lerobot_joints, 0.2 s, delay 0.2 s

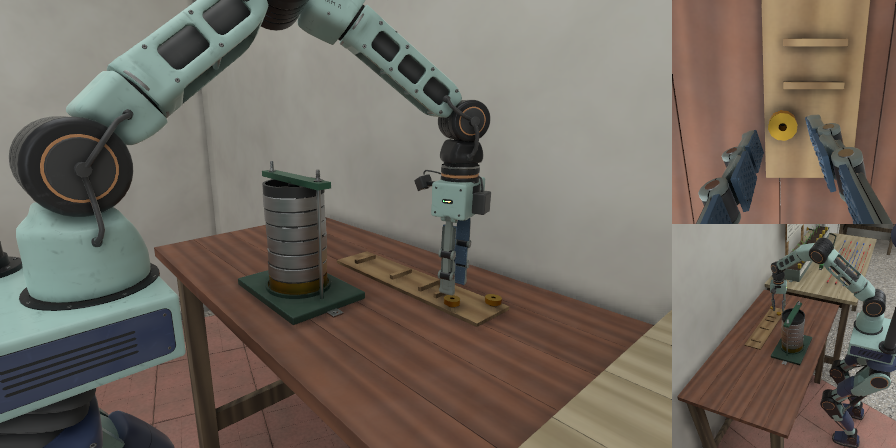R joints -4 47 -25 86 24 52 -134, 580 -130 65, 0 0 -100, 97 25 0, 44. Torso joints 320. Base. Camera -24 -561 373, 59 76 -27, 79 -62 -2
{"j1.pos": -3.5, "j2.pos": 47.2, "j3.pos": -25.4, "j4.pos": 86.3, "j5.pos": 23.7, "j6.pos": 51.7, "j7.pos": -134.0, "grip.pos": 32, "t1.pos": 319.8, "forward.pos": 0.0, "left.pos": 0.0, "turn_left.pos": 0.0}

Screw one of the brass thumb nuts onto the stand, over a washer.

{"j1.pos": -2.6, "j2.pos": 48.9, "j3.pos": -23.8, "j4.pos": 87.1, "j5.pos": 24.0, "j6.pos": 48.9, "j7.pos": -142.3, "grip.pos": 32, "t1.pos": 319.6, "forward.pos": 0.1, "left.pos": 0.2, "turn_left.pos": 0.0}
